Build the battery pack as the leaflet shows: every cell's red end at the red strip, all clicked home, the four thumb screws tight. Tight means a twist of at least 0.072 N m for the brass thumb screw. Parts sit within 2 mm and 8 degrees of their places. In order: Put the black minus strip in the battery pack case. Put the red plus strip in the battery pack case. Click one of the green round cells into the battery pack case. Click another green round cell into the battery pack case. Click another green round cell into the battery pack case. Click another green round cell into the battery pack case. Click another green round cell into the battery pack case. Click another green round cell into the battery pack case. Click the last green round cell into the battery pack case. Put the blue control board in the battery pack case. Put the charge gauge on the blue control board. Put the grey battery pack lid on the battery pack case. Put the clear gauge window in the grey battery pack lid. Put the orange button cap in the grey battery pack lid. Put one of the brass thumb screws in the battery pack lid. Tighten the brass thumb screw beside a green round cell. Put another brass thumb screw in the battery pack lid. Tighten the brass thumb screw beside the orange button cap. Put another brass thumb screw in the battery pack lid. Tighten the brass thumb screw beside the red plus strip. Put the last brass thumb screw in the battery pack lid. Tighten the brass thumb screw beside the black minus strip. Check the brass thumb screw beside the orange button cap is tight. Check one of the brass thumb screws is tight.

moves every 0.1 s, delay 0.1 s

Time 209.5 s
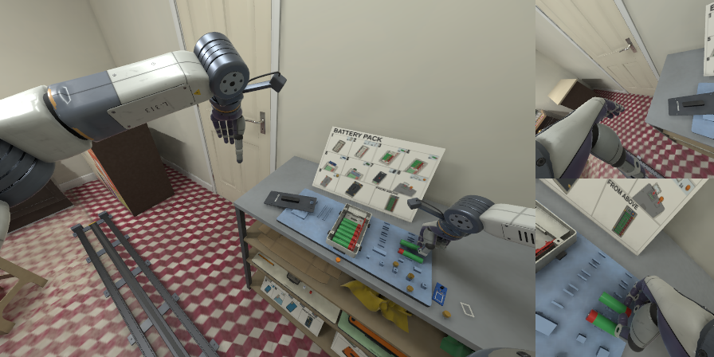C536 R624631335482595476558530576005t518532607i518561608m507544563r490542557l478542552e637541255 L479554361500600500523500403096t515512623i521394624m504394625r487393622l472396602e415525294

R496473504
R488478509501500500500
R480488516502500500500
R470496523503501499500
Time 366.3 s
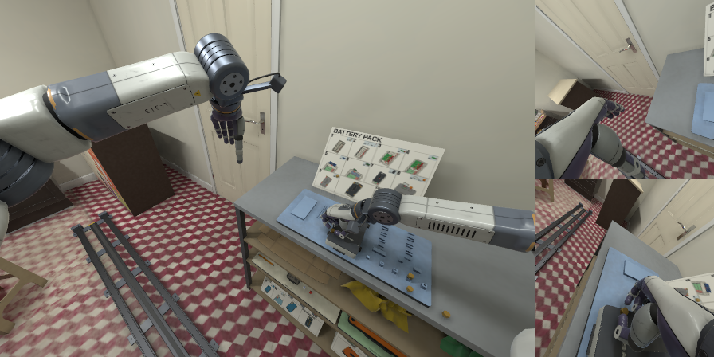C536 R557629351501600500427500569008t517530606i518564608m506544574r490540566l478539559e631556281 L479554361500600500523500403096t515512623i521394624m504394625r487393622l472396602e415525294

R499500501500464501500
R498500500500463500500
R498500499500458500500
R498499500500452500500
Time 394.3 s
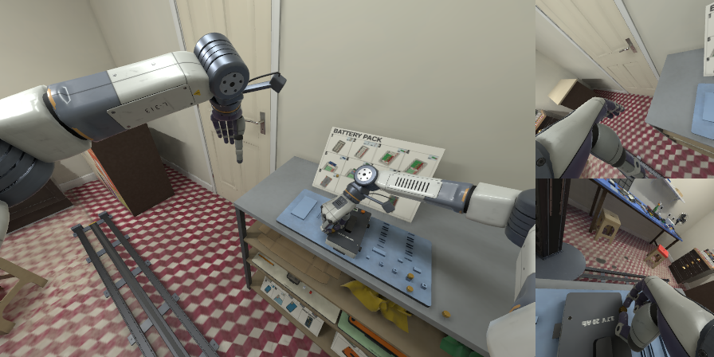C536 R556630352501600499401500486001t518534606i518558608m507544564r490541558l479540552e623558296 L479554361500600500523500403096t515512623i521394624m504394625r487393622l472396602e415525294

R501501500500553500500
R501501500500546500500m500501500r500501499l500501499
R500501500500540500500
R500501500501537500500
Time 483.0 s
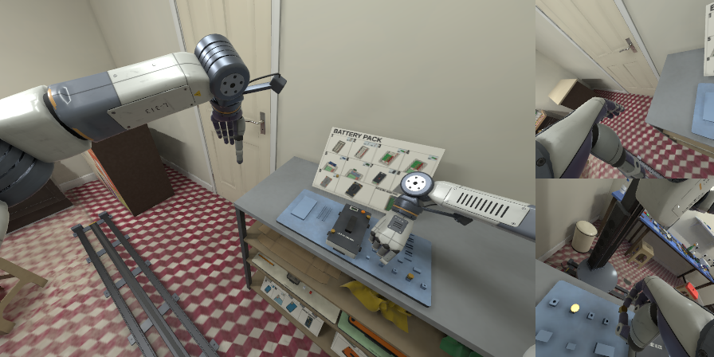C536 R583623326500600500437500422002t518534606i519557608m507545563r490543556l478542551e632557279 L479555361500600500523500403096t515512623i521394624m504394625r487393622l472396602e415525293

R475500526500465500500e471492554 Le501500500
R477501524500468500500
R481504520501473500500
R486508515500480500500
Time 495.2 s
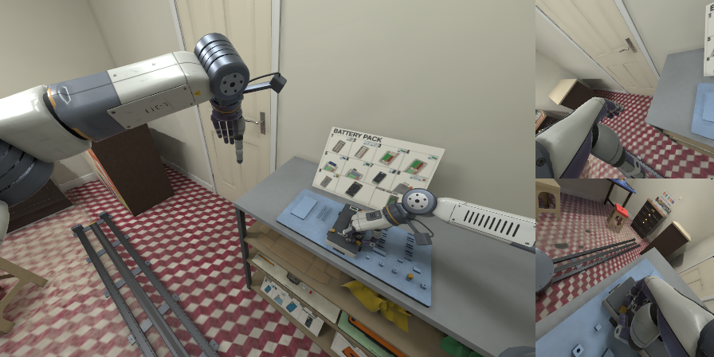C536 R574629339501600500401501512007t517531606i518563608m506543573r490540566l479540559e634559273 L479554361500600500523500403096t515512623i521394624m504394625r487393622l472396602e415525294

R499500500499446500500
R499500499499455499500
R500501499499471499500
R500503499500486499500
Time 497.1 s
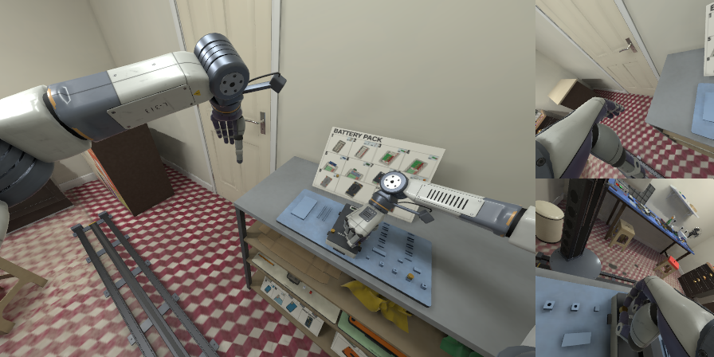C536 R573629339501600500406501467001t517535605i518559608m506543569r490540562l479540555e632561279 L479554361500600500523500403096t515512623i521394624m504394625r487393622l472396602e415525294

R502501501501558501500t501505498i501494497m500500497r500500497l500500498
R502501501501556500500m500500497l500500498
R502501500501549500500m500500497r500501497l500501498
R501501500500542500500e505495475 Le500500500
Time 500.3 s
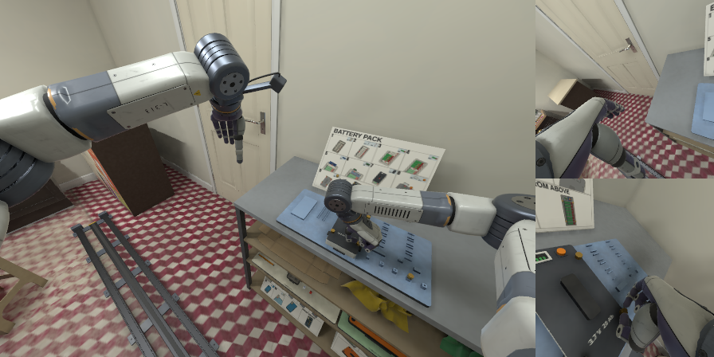C536 R574629338500600501598500480006t516531607i518561608m506545563r490543556l478542551e618563301 L479554361500600500523500403096t515512623i521394624m504394625r487393622l472396602e415525293

R501500500500446500500
R501500500500442500500t500501499i499501500m500499503r500499502l500499502
R501500501500441500500t501501500m500499507r500496503l500498504
R501500501500441500500m500498507r500499505l500499503
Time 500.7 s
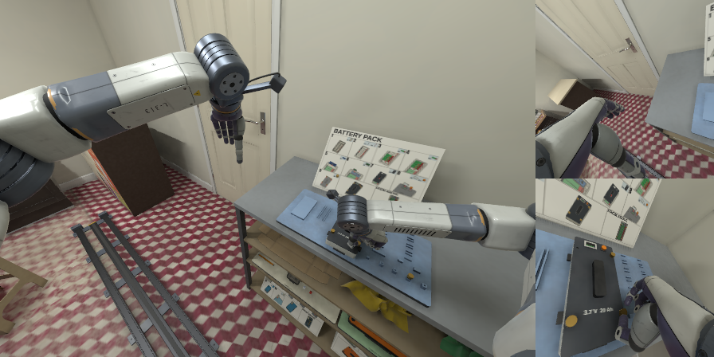C536 R575629338500600500581500558007t516530606i518563608m506544566r490542558l478541553e627561289 L479554361500600500523500403096t515512623i521394624m504394625r487393622l472396602e415525294

R500500501500441500500m500500505r500500504
R500500500500441500500m500500502r500500503l501500502
R500500501500442501500m500500501r500500502
R500500501500446501500m500500502r500500502l500500502
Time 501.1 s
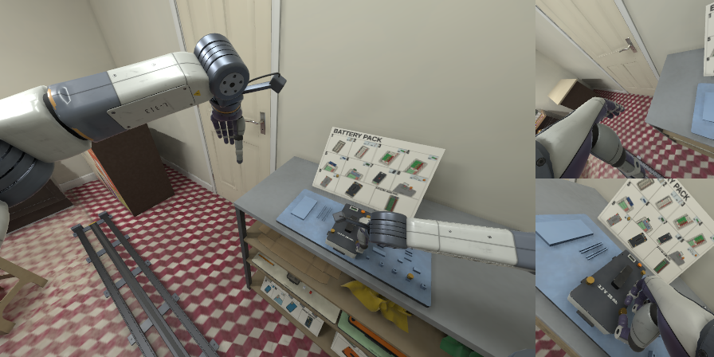C536 R574629338501600499516501599007t517531607i518563608m506543571r490541562l479540556e636558268 L479554361500600500523500403096t515512623i521394624m504394625r487393622l472396602e415525294

R500500501501451501500m500500502r500500502l500500502
R500500502501456502500t501500500m500500502r500499503
R500499502500461502500m500500502r500500502
R500499502500463501500r500500502l500500501
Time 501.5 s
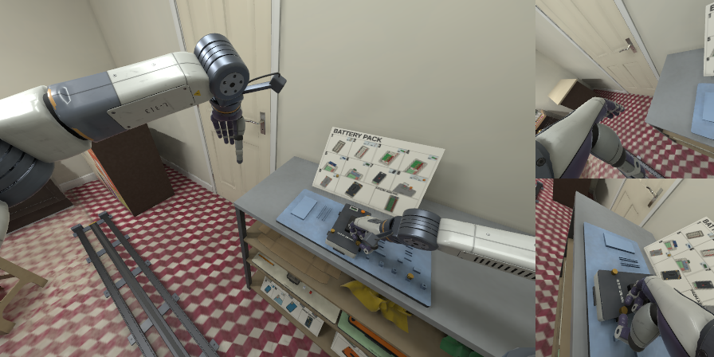C536 R574629339501600500462501592007t517531607i518563608m506543573r490540565l478540558e638556259 L479554361500600500523500403096t515512623i521394624m504394625r487393622l472396602e415525294

R500499501500464501500r500500501
R500500502500464501500
R499500501500463501500l501499501
R498500501500460501500
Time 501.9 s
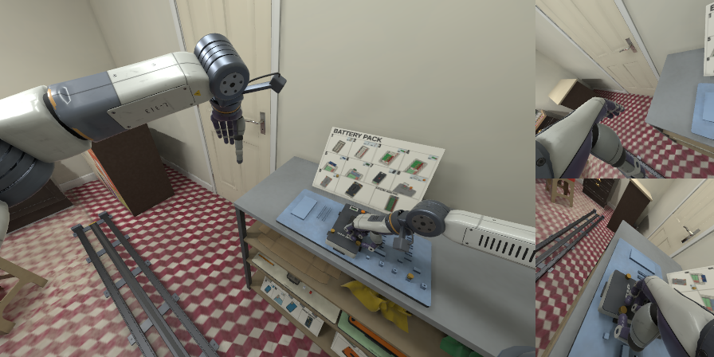C536 R574629339501600500419501559007t518531607i518563608m506543574r490541566l478540559e637556262 L479554361500600500523500403096t515512623i521394624m504394625r487393622l472396602e415525294

R498500500500454500500
R498500500500449500500
R498500500500445501500
R499500500500444501500
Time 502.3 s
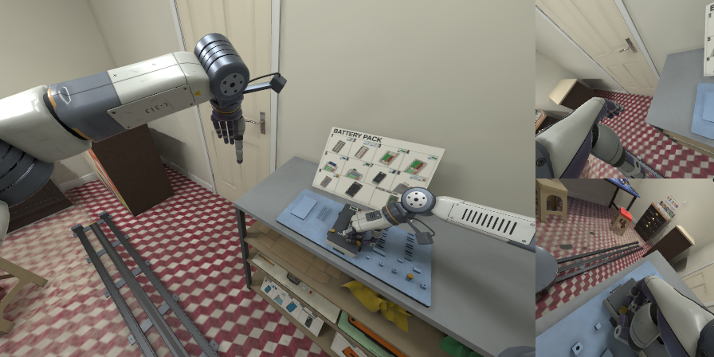C536 R574629339500600500400500498007t518531607i518563608m506543574r490540566l479539559e634559274 L479554361500600500523500403096t515512623i521394624m504394625r487393622l472396602e415525294

R499500499500450500500
R499500499500461499500
R500501499499478499500
R500502499499491499500
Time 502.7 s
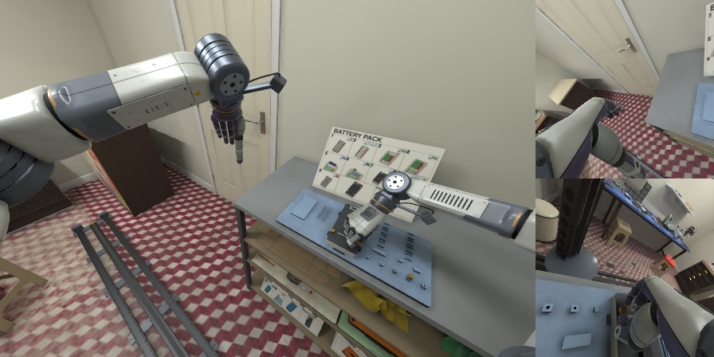C536 R573629339500600501414500448007t518531607i518563608m506543574r490540566l479539559e629562286 L479555361500600500523500403096t515512623i521394624m504394625r487393622l472396602e415525293

R501503499
hold
hold
hold
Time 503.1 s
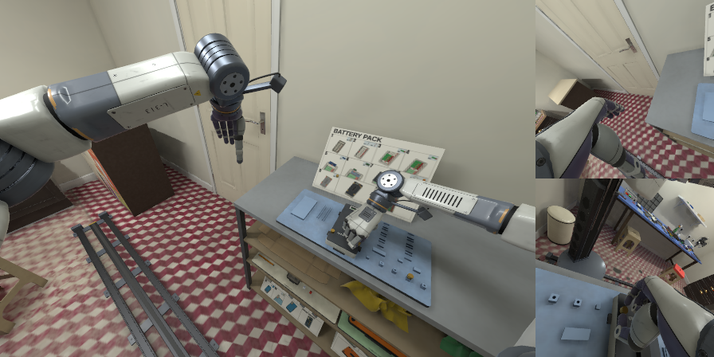C536 R573630338500600500416500445007t518531607i518563608m506543574r490540566l479539559e628562286 L479554361500600500523500403096t515512623i521394624m504394625r487393622l472396602e415525294

Rt500505500i501495500
hold
Ri501495500
Rt500498499i500499499
Rt500501498i500497498m500500499r500500499l500500499
Rt501504497i501495497m500500497r500500497l500500497
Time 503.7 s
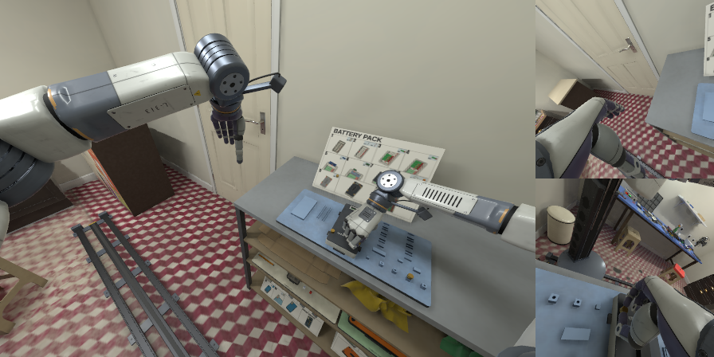C536 R573629339500600500416500445002t518534606i518559608m506543573r490540566l479539559e628562286 L479554361500600500523500403096t515512623i521394624m504394625r487393622l472396602e415525294

R500500501500503500500i501494497
R501499501500515500500t500505498i501494497m500500497r500500497l501500497
R501499501501529500500m500500497r500500497l501501498
R502500501501544500500i501494497m500500497r500500497l501501498
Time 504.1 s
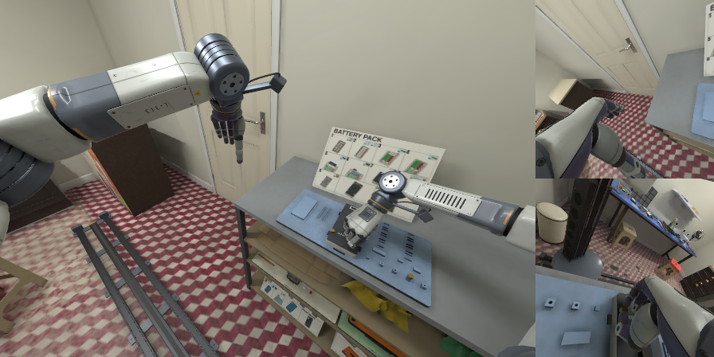C536 R573629339501600500408501461001t518535606i518559608m506543570r490540562l479539556e630562282 L479554361500600500523500403096t515512623i521394624m504394625r487393622l472396602e415525293

R502500501501553500500m500500497r500500497l500500498
R502500501500557500500m500500497r500500497l500500498
R502500501500555501500m500500497l500500498
R502500501501549501500m500500497r500501498l500501498e508491468
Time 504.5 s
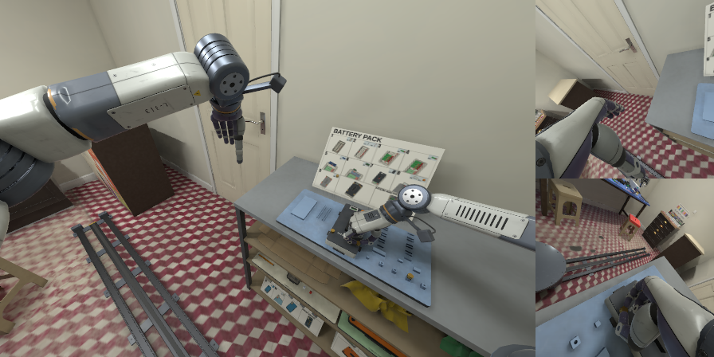C536 R574630339501600499405501532001t518534606i518559608m506543566r491540559l479540553e636557267 L479554361500600500523500403096t515512623i521394624m504394625r487393622l472396602e415525294

R502500501501541500500
R502500501500537500500m500501498r499501498
R501500501500537500500e502498488 Le500500501
R501500500500536500500m500502499r499501499l500501499
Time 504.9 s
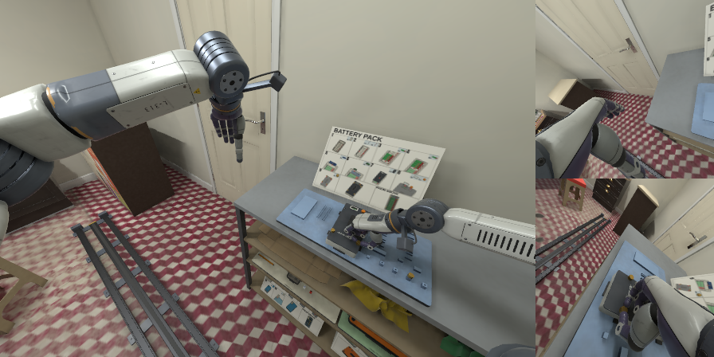C536 R574629339501600499439501580002t518534606i518558607m506544563r490541557l479541552e638555260 L479554361500600500523500403096t515512623i521394624m504394625r487393622l472396602e416525294

R501500500500536500500
R501501500500538500500
R501501500500541500500r500502499
R501500500501544500500
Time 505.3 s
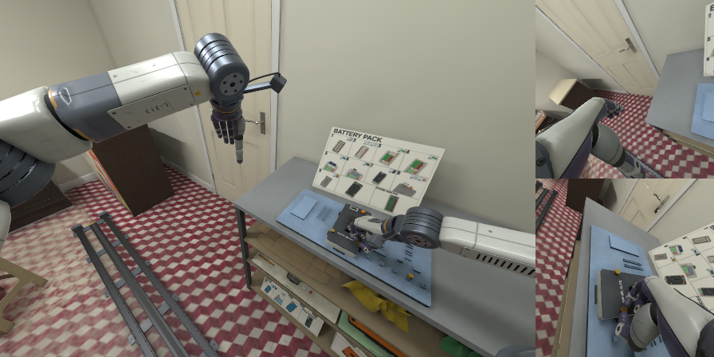C536 R574629339501600499479501598002t517534606i518558607m506545563r490542556l478542551e638556261 L479554361500600500523500403096t515512623i521394624m504394625r487393622l472396602e415525294

R501500500501550500500
R501500500500556500500
R501501500500559500500
R500501500500560499500e475514561
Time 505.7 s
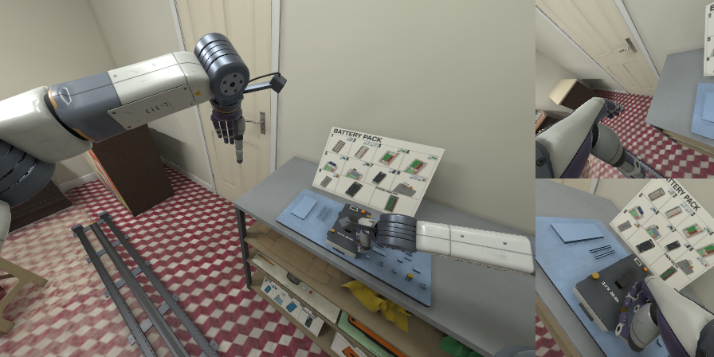C536 R575629338499600500548500588003t517534606i519558607m506545563r490543556l478542551e633560276 L479554361500600500523500403096t515512623i521394624m504394625r487393622l472396602e415525294

R500501500499560499500
R500501500499560499500
R500501500499560499500
R500501501499560499500e473508536
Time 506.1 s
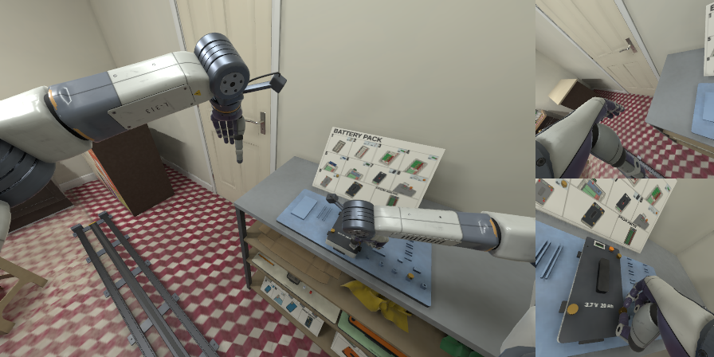C536 R575629338500600501596500527003t516533607i519557607m506545563r490543556l478542551e623565295 L479554361500600500523500403096t515512623i521394624m504394625r487393622l472396602e416525294

R500501501498554500500e478498528
R501501502498545501500t503507497i501496499e485491519
R502501503498529501500
hold
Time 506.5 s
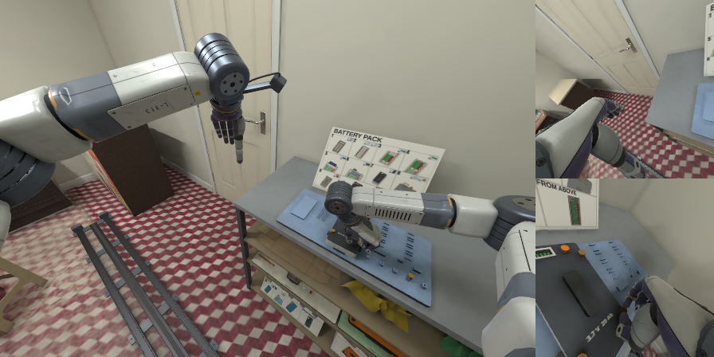C536 R574629338500600500594500467003t516533607i519558608m506545563r490543556l478542551e617564303 L479554361500600500523500403096t515512623i521394624m504394625r487393622l472396602e416525294

hold
hold
Rt502504498i500497499
Rt500501500i500499500
Rt500498500i500502500
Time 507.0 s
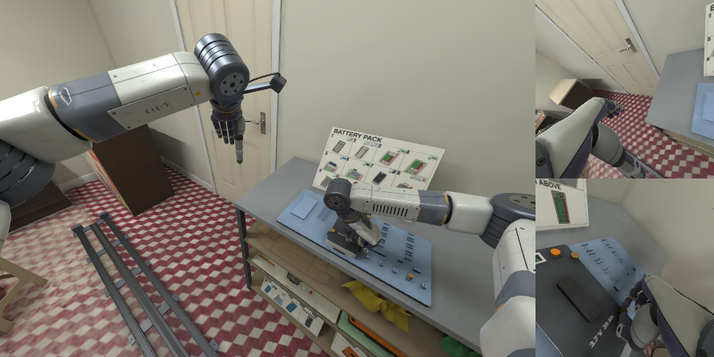C536 R574629338500600500594500465003t516533607i519558608m506545563r490543556l478542551e616564304 L479554361500600500523500403096t515512623i521394624m504394625r487393622l472396602e416525294

Rt500496500i500504500
Rt501496501
Rt501498500
Rt500499500
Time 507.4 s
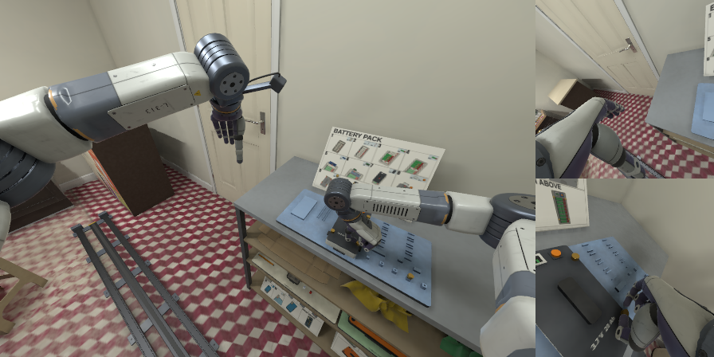C536 R575629338500600499594500465008t516529607i519561608m506545563r490543556l478542551e616564303 L479554361500600500523500403096t515512623i521394624m504394625r487393622l472396602e415525294

hold
Rt500501500i500502500m500499502r500499501l500499501
R499499499500494500500t501502500m500499505r500499502
R499498498500486500500i499501500m500500506r500498506l501498505
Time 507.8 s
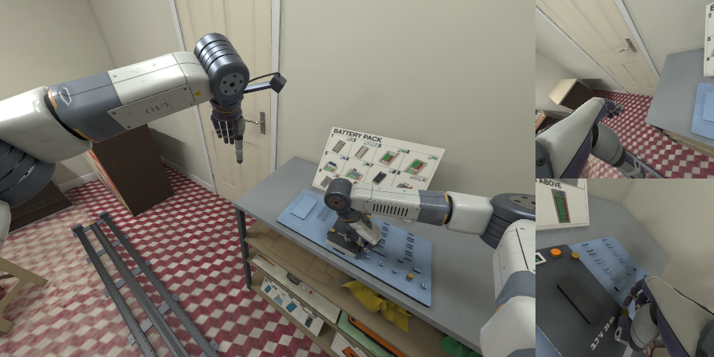C536 R574629338500600499594500465009t516530607i519562608m506545564r490543556l478541551e616564303 L479554361500600500523500403096t515512623i521394624m504394625r487393622l472396602e415525294

R499498498500475500500m500500506r500499504l501499504
R500499499500467501500m500499505r500497504
R501500500500456501500m500500502r500498503l500500502
R501501501500446501500m500500502r500499503
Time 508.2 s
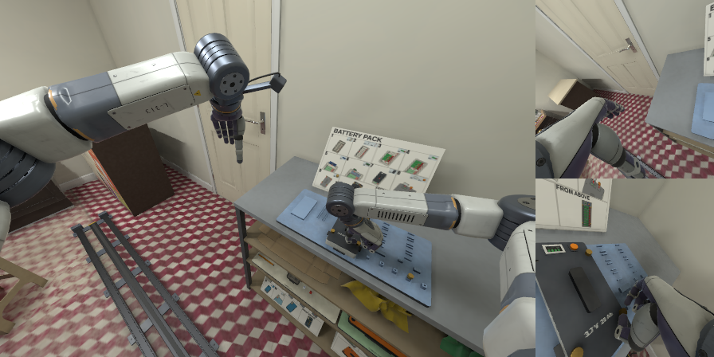C536 R574629338499600499600501508007t517531607i518563608m506544571r490539562l479540556e620563299 L479554361500600500523500403096t515512623i521394624m504394625r487393622l472396602e415525294

R501501501501441500500t501500500m500500502r500500502l500500502
R501500501501439501500m500500502r500500502l500500502
R501500500501439501500m500500502r500500502
R501499501501439501500r500501501
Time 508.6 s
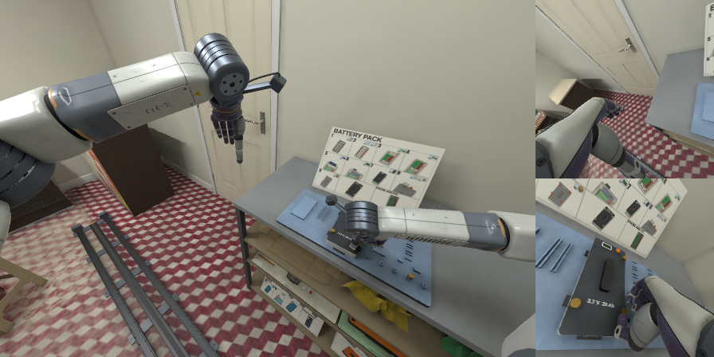C536 R575629338499600498571502571007t518531607i518563608m506544573r490539565l478540558e631560282 L479554361500600500523500403096t515512623i521394624m504394625r487393622l472396602e415525294

R500500501501441501500r500501501l501500501
R500499502501444501500
R500500501500450501500e509495461
R500500501500455501500
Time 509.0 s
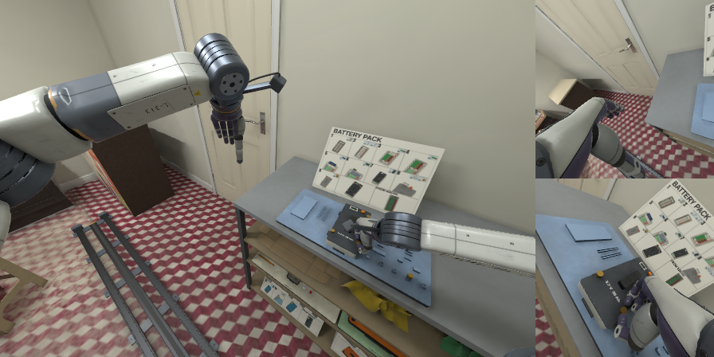C536 R574629338501600498500502600007t518531607i518563608m506544574r490540566l479540559e637557263 L479554361500600500523500403096t515512623i521394624m504394625r487393622l472396602e415526294

R500500502500459502500
R500499502501461502500
R500499502501463502500
R500499501500464501500
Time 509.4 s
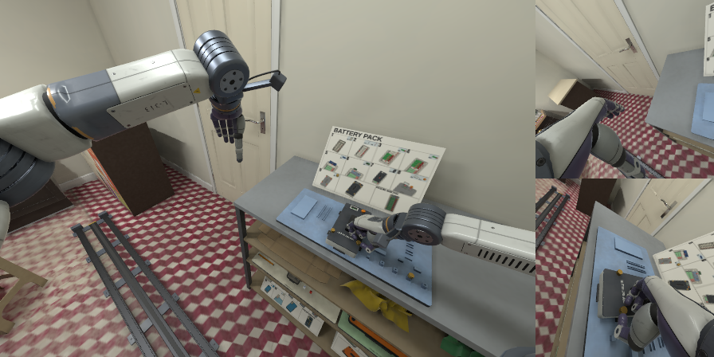C536 R574628338501600499448502585007t518531607i518563608m506544574r490540566l479540559e638555259 L479554361500600500523500403096t515512623i521394624m504394625r487393622l472396602e415525294

R499500501500463501500
R499500501500460501500
R498500501500457501500
R498499501500452501500
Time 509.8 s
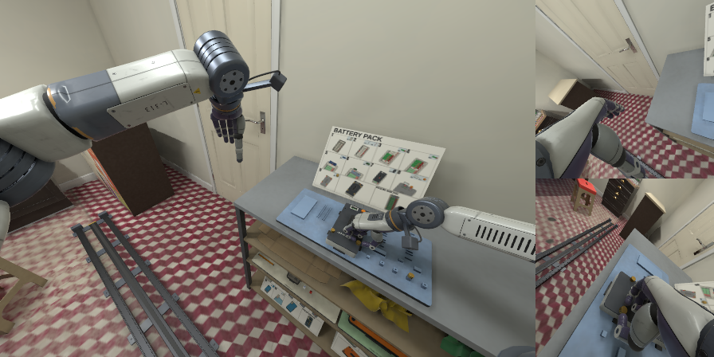C536 R574628339501600499409501542007t518531607i518563608m506544574r490540566l479540559e637557265 L479554361500600500523500403096t515512623i521394624m504394625r487393622l472396602e415525294

R498500500500446501500e489507540
R498500499500441501500
R498500499500439501500e481504549
R499501499500444500500
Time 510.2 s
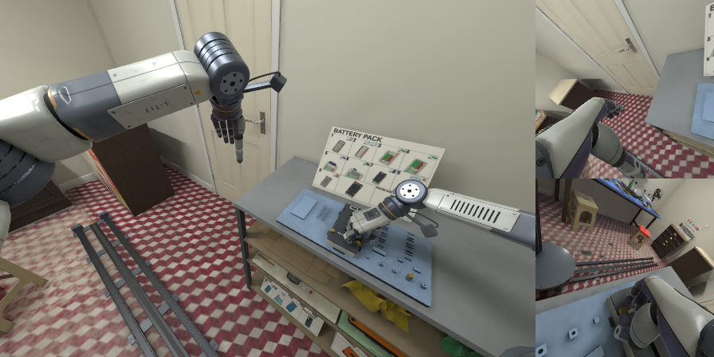C536 R573629339500600500402500478007t518531607i518563608m506544574r490540566l479540559e631560281 L479554361500600500523500403096t515512623i521394624m504394625r487393622l472396602e415525294

R500500500500453500500
R500501499499469499500
R500502499499485499500
R501503499
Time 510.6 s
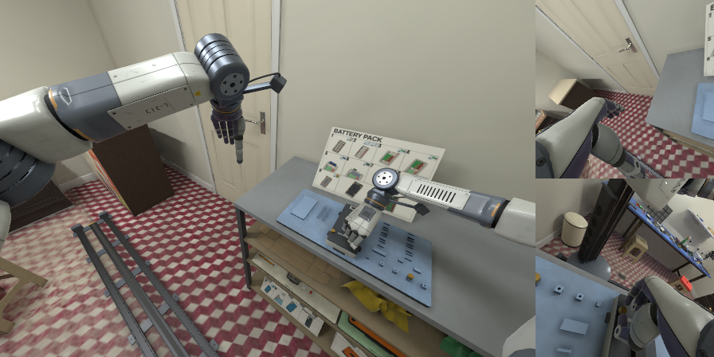C536 R573629338499600499429499429007t518531607i518563608m506544574r490540566l479540559e626561291 L479554361500600500523500403096t515512623i521394624m504394625r487393622l472396602e415525294

hold
hold
hold
Rt500505500i501495500
hold
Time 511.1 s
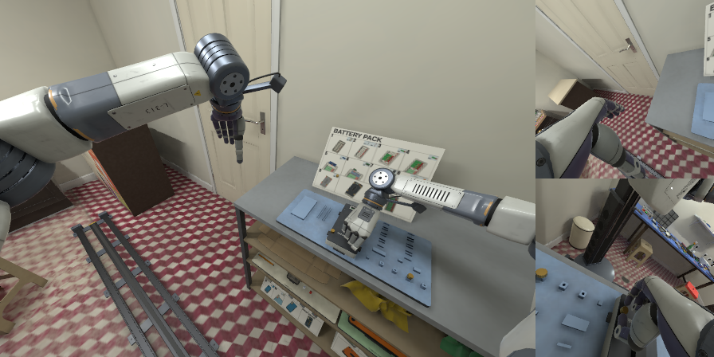C536 R573630338500600499429499429007t518531607i518563608m506544574r490540566l479540559e625561291 L479554361500600500523500403096t515512623i521394624m504394625r487393622l472396602e415525294

Ri501495500
Rt500498499i500499499
Rt500501498i500497498m500500499r500500499
Rt501504497i501495497m500500497r500500497l500500497
R500500500500503500500i501494496
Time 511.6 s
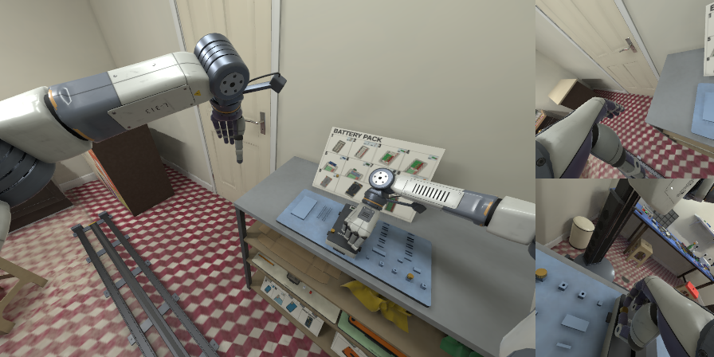C536 R573630338500600499429499429002t518534606i518559608m506544573r490540565l479540558e626562291 L479554361500600500523500403096t515512623i521394624m504394625r487393622l472396602e415525294

R501500501500515500500t500505498i501493497m500500497r500500497
R501500501500529500500m500500497r500500497l501501498
R502500501501544500500m500500497l501501498
R502500501501554499500m500500497r500500497l500501498
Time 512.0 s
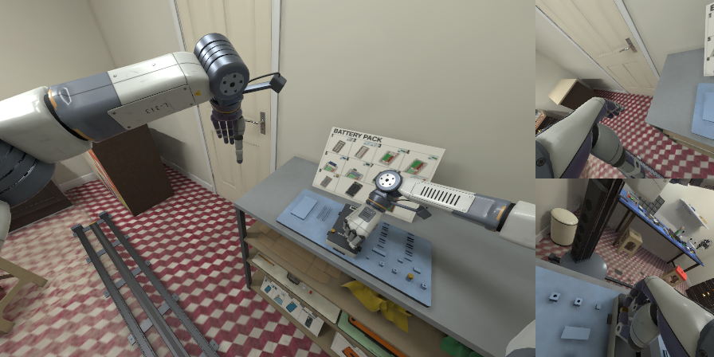C536 R573630338500600499410500456002t518534606i518558608m506544569r490540561l479540555e630561284 L479554361500600500523500403096t515512623i521394624m504394625r487393622l472396602e415525294

R503500502500560499500m500500497r500500497l500500498
R503500502500559500500
R503500502501554500500m500500497r500501497l500501498
R503500501501548500500
